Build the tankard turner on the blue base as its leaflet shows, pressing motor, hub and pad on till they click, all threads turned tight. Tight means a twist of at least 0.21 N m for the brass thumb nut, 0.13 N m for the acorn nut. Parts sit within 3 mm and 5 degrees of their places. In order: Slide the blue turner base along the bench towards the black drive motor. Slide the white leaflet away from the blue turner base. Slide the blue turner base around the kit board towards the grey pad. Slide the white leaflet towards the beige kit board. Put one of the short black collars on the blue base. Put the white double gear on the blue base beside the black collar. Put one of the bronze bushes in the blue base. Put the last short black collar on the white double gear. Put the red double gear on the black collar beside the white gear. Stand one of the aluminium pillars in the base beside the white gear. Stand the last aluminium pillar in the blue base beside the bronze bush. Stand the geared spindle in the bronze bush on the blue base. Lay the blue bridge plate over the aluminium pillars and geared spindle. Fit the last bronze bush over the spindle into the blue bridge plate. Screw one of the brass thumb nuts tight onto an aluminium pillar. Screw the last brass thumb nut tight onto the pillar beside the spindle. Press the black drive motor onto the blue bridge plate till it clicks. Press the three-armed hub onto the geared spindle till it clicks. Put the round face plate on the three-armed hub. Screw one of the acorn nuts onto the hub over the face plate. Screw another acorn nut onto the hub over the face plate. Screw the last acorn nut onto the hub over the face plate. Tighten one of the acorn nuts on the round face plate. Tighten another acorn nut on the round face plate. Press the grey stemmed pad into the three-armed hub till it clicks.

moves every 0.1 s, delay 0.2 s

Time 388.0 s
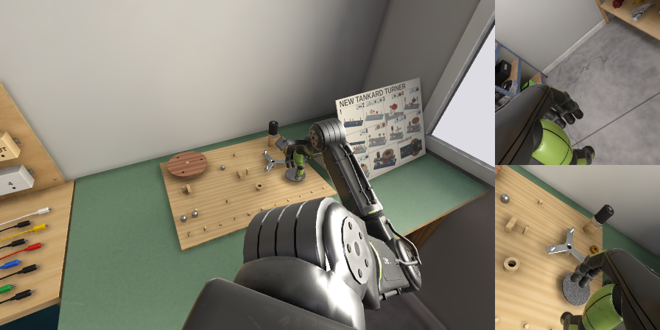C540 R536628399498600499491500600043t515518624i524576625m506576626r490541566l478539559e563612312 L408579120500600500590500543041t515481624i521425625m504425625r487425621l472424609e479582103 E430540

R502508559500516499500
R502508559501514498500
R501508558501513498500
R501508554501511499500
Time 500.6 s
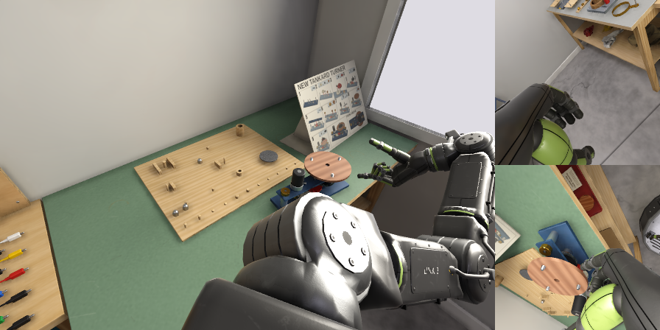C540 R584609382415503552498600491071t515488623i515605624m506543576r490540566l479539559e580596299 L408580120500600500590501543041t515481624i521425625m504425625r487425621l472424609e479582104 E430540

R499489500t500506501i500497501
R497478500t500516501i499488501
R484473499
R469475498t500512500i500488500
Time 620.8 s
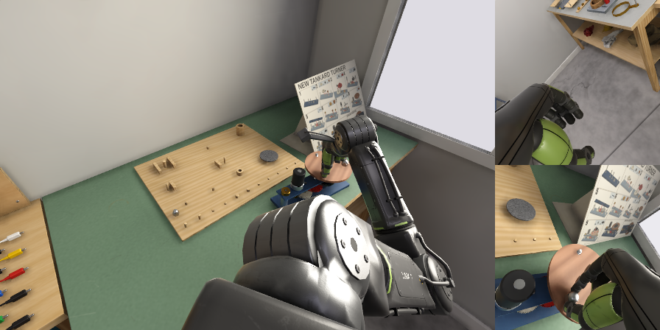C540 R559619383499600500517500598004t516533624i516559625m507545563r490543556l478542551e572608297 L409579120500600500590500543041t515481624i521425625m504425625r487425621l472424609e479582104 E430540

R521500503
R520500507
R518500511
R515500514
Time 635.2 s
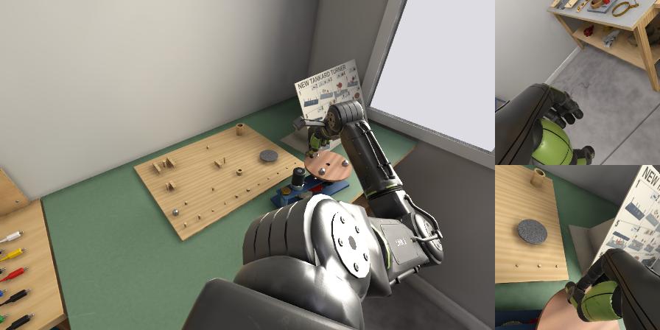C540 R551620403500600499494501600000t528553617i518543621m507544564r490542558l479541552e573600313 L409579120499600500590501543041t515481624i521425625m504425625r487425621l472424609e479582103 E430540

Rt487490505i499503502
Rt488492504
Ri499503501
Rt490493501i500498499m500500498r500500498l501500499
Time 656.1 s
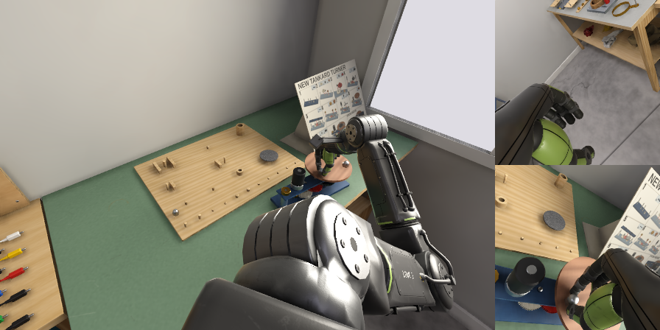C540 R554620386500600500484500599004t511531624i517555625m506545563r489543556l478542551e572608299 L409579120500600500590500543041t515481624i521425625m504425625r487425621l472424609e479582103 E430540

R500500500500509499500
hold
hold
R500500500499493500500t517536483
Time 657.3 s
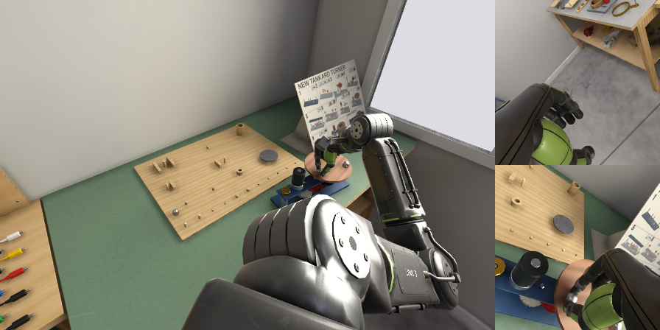C540 R554620386500600500464500593004t518532624i516557626m506545563r489543556l478542551e574605300 L409579120500600500590500543041t515481624i521425625m504425625r487425621l472424609e479582103 E430540

hold
Rt506531486i507469484m500500499
Rt505524491i505476489
Rt504519494i504481492
Rt504515495i503484493
Rt502513496i501485494
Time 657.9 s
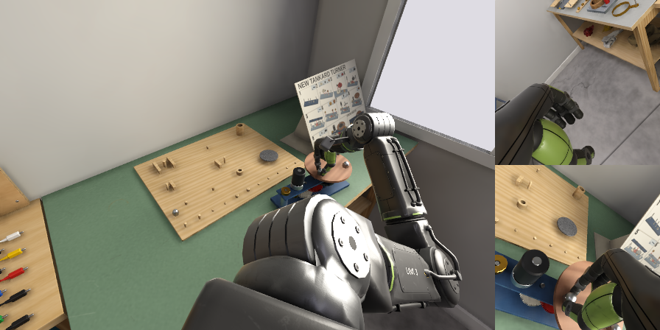C540 R554620386500600500462500592004t519532624i516557626m506545562r489543556l478542551e574605300 L408579120500600500590500543041t515481624i521425625m504425625r487425621l472424609e479582103 E430540

Rt500510497
Rt499509498i500487496
R499500500t500508498i501489497
Ri502490497
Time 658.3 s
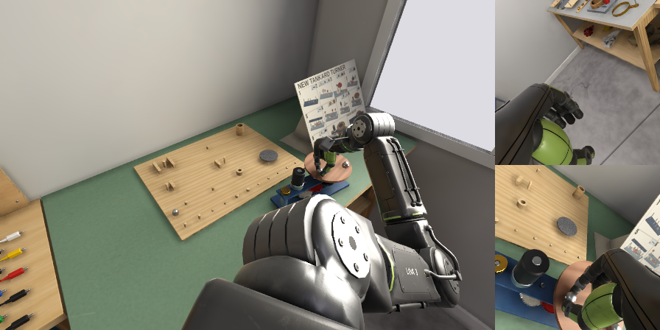C540 R554620386500600500462500593005t518531624i516558626m506545562r489543556l478542551e574605300 L408579120500600500590500543041t515481624i521425625m504425625r487425621l472424609e479581103 E430540

Rt501506499i501492498
Rt500502500i500497499
Rt500499500i499501500
Rt501497500i500503500
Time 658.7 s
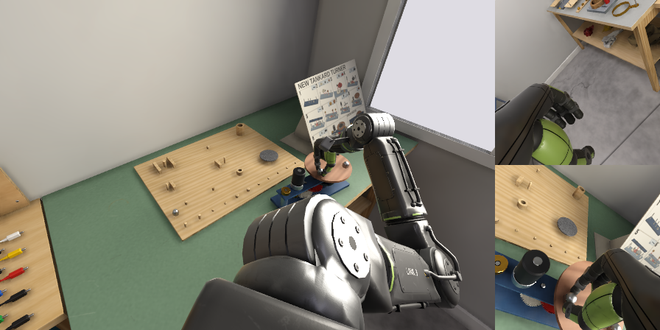C540 R554620386500600500462500593007t517530625i516558626m506545562r489543556l478542551e574605300 L408579120500600500590500543041t515481624i521425625m504425625r487425621l472424609e479582103 E430540

Rt501495500i500505500
Rt499492500i499511499m500499505r500500503l501498502
Rt498496500i499512498m500499504r500499503l501497503
Rt497500500i499510498m500499508r500498507l501498506
R499499501i499506499m500500503r500499504l500500504
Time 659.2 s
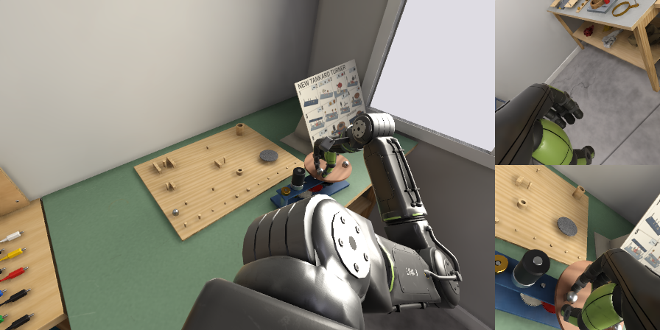C540 R554620386500600500462500593016t518524625i515565626m506544565r490542557l478541552e574606300 L408579120500600500590500543041t515481624i521425625m504425625r487425621l472424609e479582103 E430540

R499493501t499503500i500500501m500500506r500500504l500500503
R499487500t499502500i500496501m500500505r500500502l500500502
R499485500m500500502r500500502
R499486500m500500502r500500502l501500502
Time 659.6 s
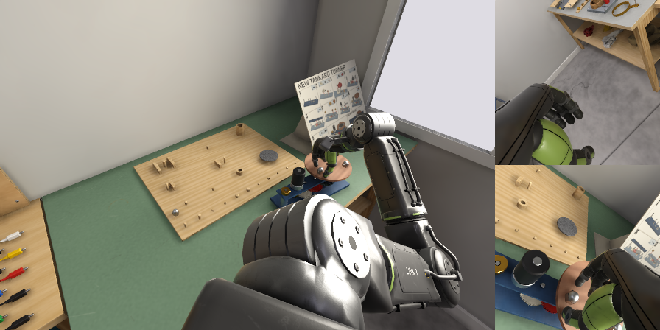C540 R554618386500600500462500593017t515525625i515572625m506543571r490541563l478539557e575604300 L408579120500600500590500543041t515481624i521425625m504425625r487425621l472424609e479581103 E430540

R499491501i500498500
Rr500499501
Rr500499501
hold
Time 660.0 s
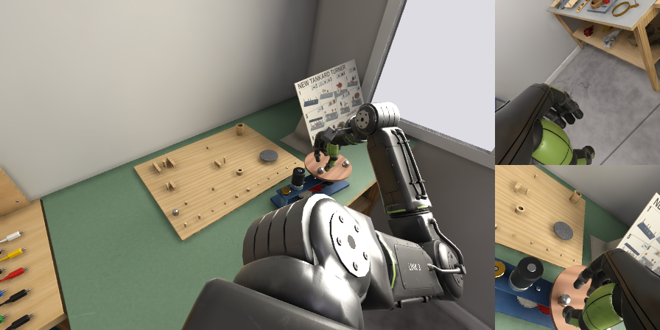C540 R554613386500600500462500593015t515526625i515569625m506543574r490541565l479539559e575603302 L408579120500600500590500543041t515481624i521425625m504425625r487425621l472424609e479581103 E430540

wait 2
R499489500t500496500i500504500
R496480501
R480484505500499499500i500503500
R463494510500498499500
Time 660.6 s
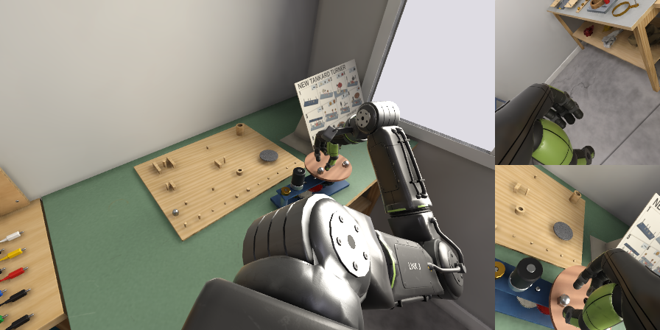C540 R554610386500600500462500593017t515524625i515570625m506543574r490540566l479539559e576601304 L408579120500600500590501543041t515481624i521425625m504425625r487425621l472424609e479581103 E430540

R451503514500497500500
R446509516500497500500
R444512516500497500500
R445512515500497501500
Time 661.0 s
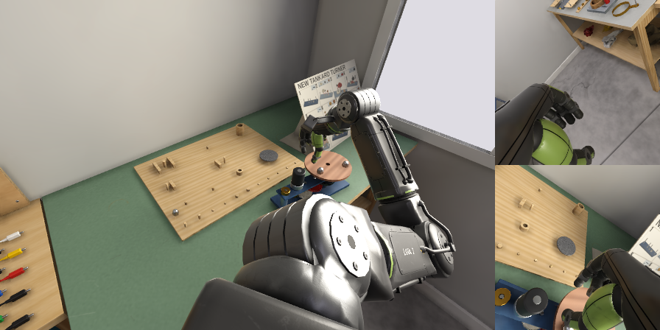C540 R538609390501600500459500591020t515522625i515572625m506543574r490540566l479539559e572600313 L408579120500600500590500543041t515481624i521425625m504425625r487425621l472424609e479581103 E430540

R445513513500496501500
R444513510501496500500
R444513504501497500500
R443513499500497500500
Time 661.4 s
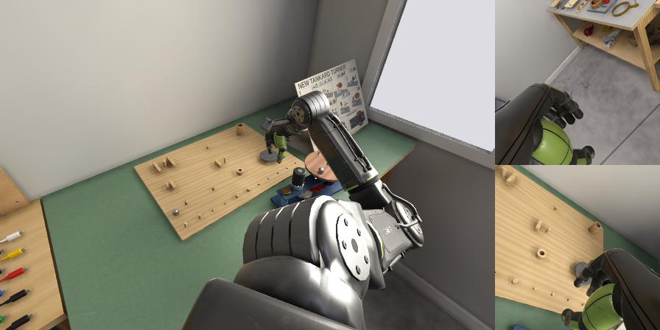C540 R514615396500600499454501589020t515522625i515572625m506543574r490540566l479539559e565600324 L409579120500600500590500543041t515481624i521425625m504425625r487425621l472424609e479582103 E430540

R443514493500497500500
R446514487500497501500
R447513480501496501500
R449513474501496500500
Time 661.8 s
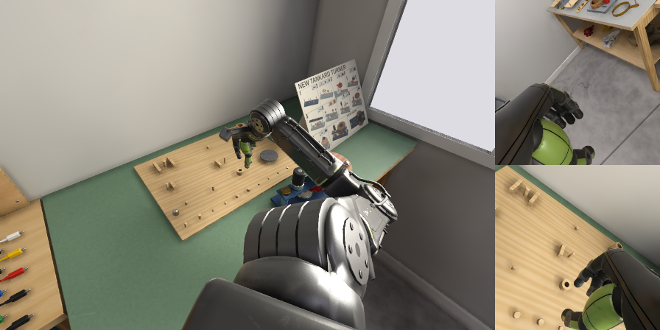C541 R490621395501600499450501587020t515522625i515572625m506543574r490540566l479539559e558600333 L409579120500600500590501543041t515481624i521425625m504425625r487425621l472424609e479582103 E430540

R451513470500497500500
R454512469500497501500
R454512468500497501500
R455512468499497501500
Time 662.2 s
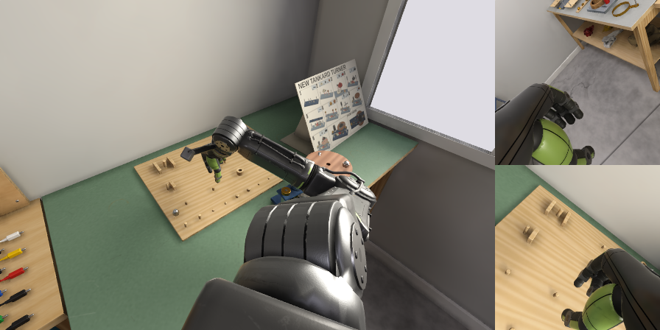C540 R468627383501600500446500584020t515522625i515572625m506543574r490540566l479539559e549599339 L409579120500600500590500543041t515481624i521425625m504425625r487425621l472424609e479582103 E430540

R457512470499497500500
R462512473500497500500
R476514482
R489515491
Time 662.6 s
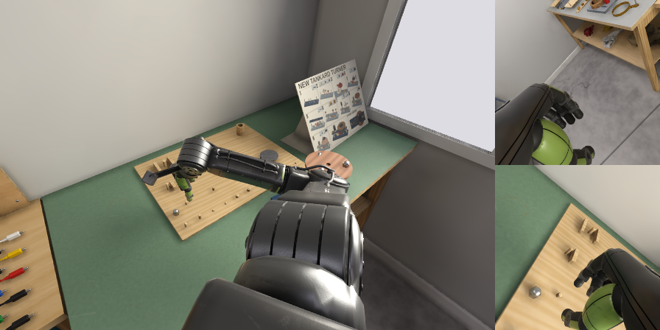C540 R449632369501600500442500582020t515522625i515572625m506543574r490540566l479539559e536601344 L409579120500600500590500543041t515481624i521425625m504425625r487425621l472424609e479582103 E430540

R497510497
R500503500
hold
hold
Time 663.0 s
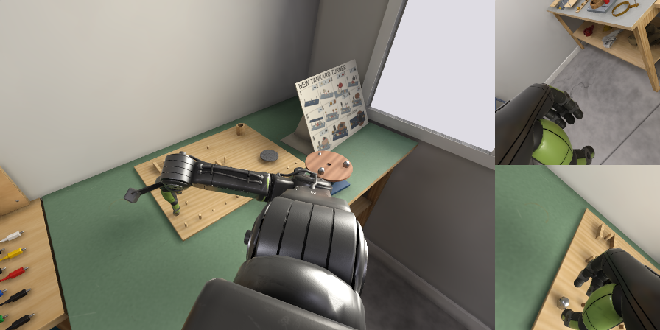C540 R444637366501600500441500581020t515522625i515572625m506543574r490540566l479539559e534603343 L409579120500600500590500543041t515481624i521425625m504425625r487425621l472424609e480582103 E430540

hold
hold
hold
R501500500
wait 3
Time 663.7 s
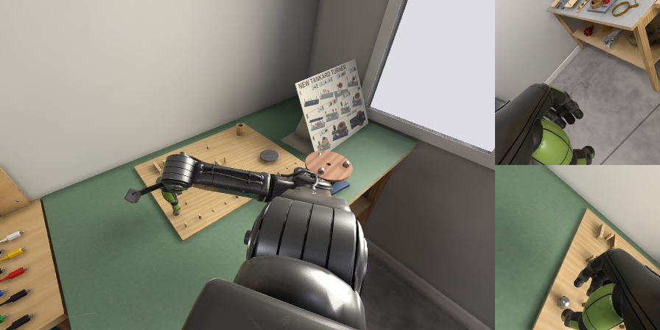C540 R445637366501600500441500581020t515522625i515572625m506543574r490540566l479539559e535603343 L409579120500600500590500543041t515481624i521425625m504425625r487425621l472424609e480582103 E430540

Re501495503
R499499500e502489507
Re503480513
Re504473516
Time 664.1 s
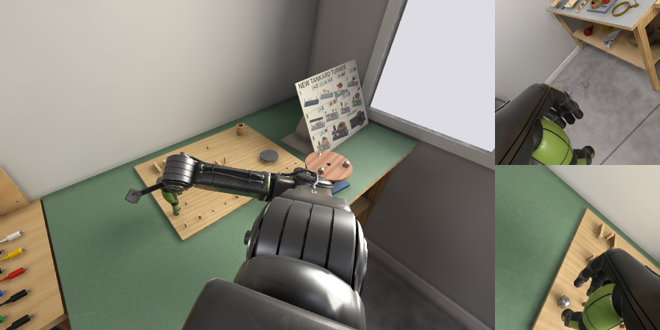C540 R445637366501600500441500581020t515522625i515572625m506543574r490540566l479539559e535601345 L409579120500600500590500543041t515481624i521425625m504425625r487425621l472424609e480582103 E430540

Re503474514
R501500500
hold
hold
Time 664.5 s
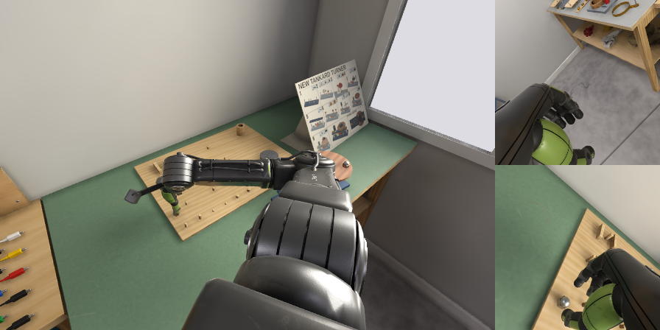C541 R445637366501600500441500581020t515522625i515572625m506543574r490540566l479539559e536592350 L409579120500600500590500543041t515481624i521425625m504425625r487425621l472424609e480582103 E430540

Rt500504500i500496500
R500501501t500505499
R500504501t500503500i500498500
R501506500t500504499i500497499
R501506500500499500500t501500500i500499500e502498501
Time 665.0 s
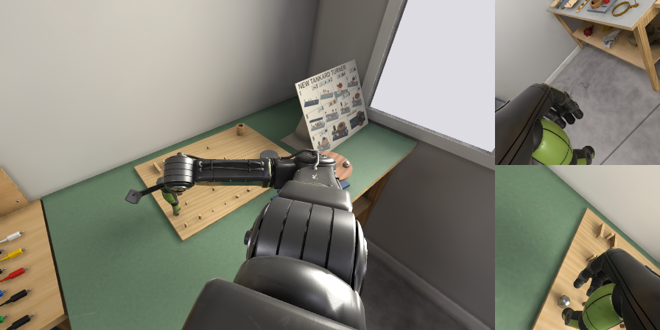C540 R445638366500600500441500581015t515526624i515569625m506543574r490540566l479539559e536593349 L409579120500600500590500543041t515481624i521425625m504425625r487425621l472424609e480582103 E430540

R500505501
R500505501t500498500
R500505501499500501500
R501505500
